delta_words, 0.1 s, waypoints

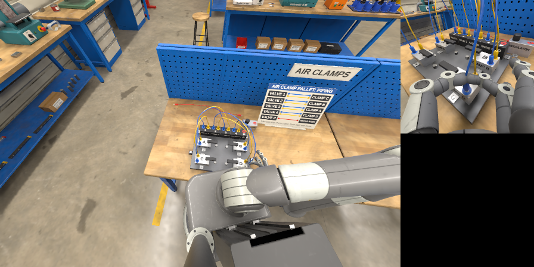R 273 790 279, -52 30 80, 85 12 51, 0, tips 0 -11 157, 30 94 176, 0 5 159, -30 94 177. Base. Camera 890, 0 85 52, 100 0 0

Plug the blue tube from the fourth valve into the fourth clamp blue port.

R down 6 tipright 3t500523483i500500500m500464467r500500500 B500500500
